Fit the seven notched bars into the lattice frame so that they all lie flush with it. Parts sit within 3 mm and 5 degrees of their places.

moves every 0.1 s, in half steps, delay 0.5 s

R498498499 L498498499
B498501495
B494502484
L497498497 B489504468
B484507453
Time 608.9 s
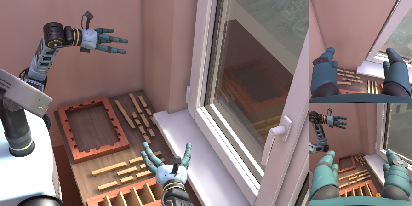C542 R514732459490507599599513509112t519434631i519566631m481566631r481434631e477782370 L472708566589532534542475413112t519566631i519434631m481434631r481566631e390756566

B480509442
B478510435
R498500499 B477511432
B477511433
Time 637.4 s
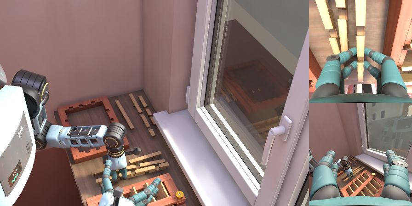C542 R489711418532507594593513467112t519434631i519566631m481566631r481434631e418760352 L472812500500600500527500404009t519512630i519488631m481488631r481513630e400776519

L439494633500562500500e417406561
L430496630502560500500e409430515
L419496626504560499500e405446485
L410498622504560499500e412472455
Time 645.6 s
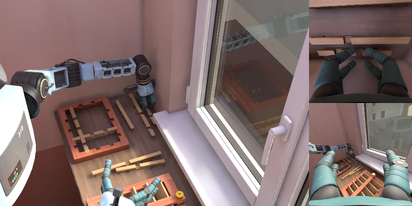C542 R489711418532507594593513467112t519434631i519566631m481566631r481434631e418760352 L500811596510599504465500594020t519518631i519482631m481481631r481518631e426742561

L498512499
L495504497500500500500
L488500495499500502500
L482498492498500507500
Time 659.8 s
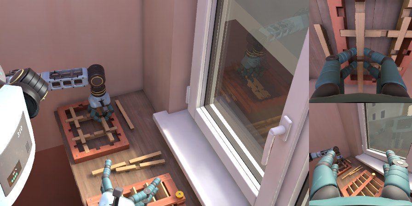C542 R489711418532507594593513467112t519434631i519566631m481566631r481434631e418760352 L452805570501600502407502464009t519512630i519487630m481487630r481512630e377748552

hold
L500500500498500499500
L500502500497502497500
L500506500497502497500
L498508500
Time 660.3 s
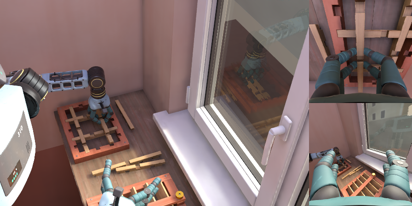C542 R489711418532507594593513467112t519434631i519566631m481566631r481434631e418760352 L452807570501600502407501464009t519512630i519487630m481487630r481512630e377748551

L498510499
L498510499
L498510499
L498510499
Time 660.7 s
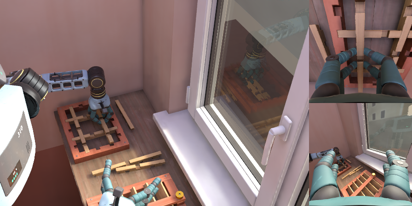C542 R489711418532507594593513467112t519434631i519566631m481566631r481434631e418760352 L452808570502600501406502465009t519512630i519487630m481487630r481512630e377749551

L498510499
L498510499
L498510499
L498510499
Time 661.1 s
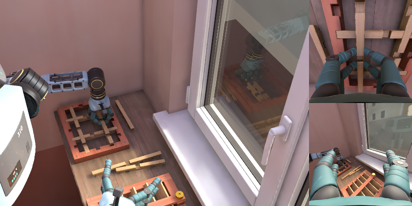C542 R489711418532507594593513467112t519434631i519566631m481566631r481434631e418760352 L452810570502600500406502465009t519512630i519487630m481487630r481512630e377749550

L498510499
L498510499
L498508499
hold
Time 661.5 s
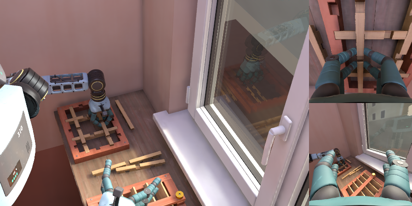C542 R489711418532507594593513467112t519434631i519566631m481566631r481434631e418760352 L452812570502600500406502465009t519512630i519487630m481487630r481512630e377750550

hold
hold
L498500500t500478488i500535477m500535476r500466477
L498498499t500492497i500514494m500513494r500487494
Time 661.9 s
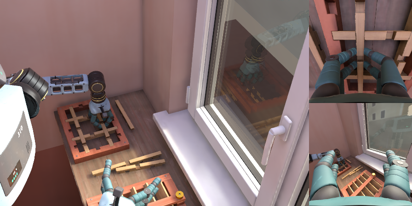C542 R489711418532507594593513467112t519434631i519566631m481566631r481434631e418760352 L452814570502600500406502465009t519512630i519487630m481487630r481512630e377750550

L498496499t500501500i500499500m500499500r500501500
L498494499t500503500i500497500m500497500r500503500
L498492499
L500486498503502497500
L500472498514506490500
L502460493528512482500e461502471
L512460484552526468500e443520432
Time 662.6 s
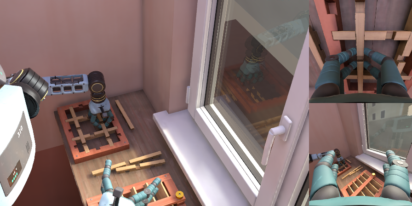C542 R489711418532507594593513467112t519434631i519566631m481566631r481434631e418760352 L452813570502600500406502465011t519513630i519485631m481486631r481513630e377750550

L532464473571542457500t500502500i500499500m500499500r500501500e436536397
L567472454573558456500t500502501r500502501e458536410
L599476437563570465500t500502501e493526456
L619486424544576480500m500499501
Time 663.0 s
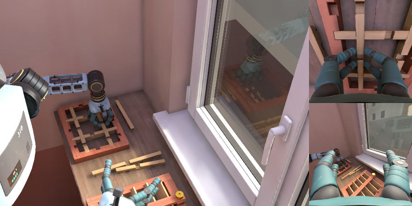C542 R490711418532507594593513467112t519434631i519566631m481566631r481434631e418760352 L452811570504600503406505466015t519515630i519483631m481484631r481516630e376749550

L623494417531578494500
L619498407523578502500m500499500r500501500
L610500397518576508500
L601498385515576511500
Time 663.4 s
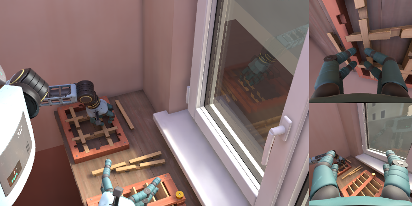C542 R489711418532507594593513467112t519434631i519566631m481566631r481434631e419760352 L458805567529590533406532495017t519517630i519483631m481483631r481516630e367754536

L590500378515576517500
L581502374510578532500
L572504378507578550500
L556510405501572574500e690494507
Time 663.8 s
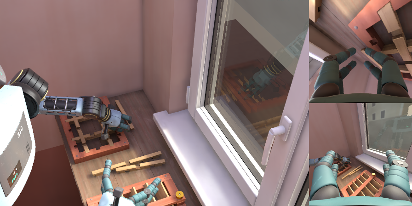C542 R489711418532507594593513467112t519434631i519566631m481566631r481434631e418760352 L479803553551579534417535544019t519518631i519483631m481482631r481517631e375757541

L541514436496562588500e689492478
L524516465494546580500e652492465
L512518482493530562500
L502516493495516536500
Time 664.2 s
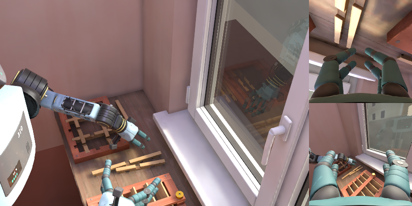C542 R489711418532507594593513467112t519434631i519566631m481566631r481434631e418760352 L496804531555582517443522579019t519518631i519483631m481482631r481518631e396758551

L500510498
hold
hold
L498500500
